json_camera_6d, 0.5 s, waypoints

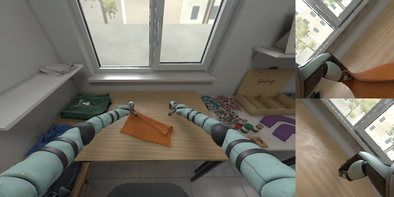R 200 81 860, -5 49 87, -13 -87 48, 0, tips 11 34 104, 18 40 105, 4 41 105. L -129 84 857, 4 49 87, -12 87 -48, 0, tips 12 -29 106, 15 -41 105, 6 -39 106. Base. Head 0 40. Camera 1533, 0 -75 -66
{"right": {"position": [0.200, 0.081, 0.860], "rotation": [-0.990, 0.095, -0.107, -0.135, -0.869, 0.476], "gripper": 0.000, "thumb": [0.011, 0.034, 0.104], "index": [0.018, 0.040, 0.105], "middle": [0.004, 0.041, 0.105]}, "left": {"position": [-0.129, 0.084, 0.857], "rotation": [0.992, 0.085, -0.096, -0.121, 0.869, -0.479], "gripper": 0.000, "thumb": [0.012, -0.029, 0.106], "index": [0.015, -0.041, 0.105], "middle": [0.006, -0.039, 0.106]}, "base": [0.000, 0.000, 0.000], "head": [0.002, 0.700]}

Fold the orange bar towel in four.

{"right": {"position": [0.197, 0.083, 0.841], "rotation": [-0.990, 0.095, -0.106, -0.135, -0.856, 0.498], "gripper": 0.019, "thumb": [0.012, 0.019, 0.105], "index": [0.020, 0.058, 0.107], "middle": [0.004, 0.059, 0.106]}, "left": {"position": [-0.129, 0.084, 0.857], "rotation": [0.992, 0.085, -0.096, -0.121, 0.870, -0.479], "gripper": 0.000, "thumb": [0.014, -0.055, 0.096], "index": [0.017, -0.029, 0.099], "middle": [0.004, -0.031, 0.101]}, "base": [0.000, 0.000, 0.000], "head": [0.001, 0.700]}
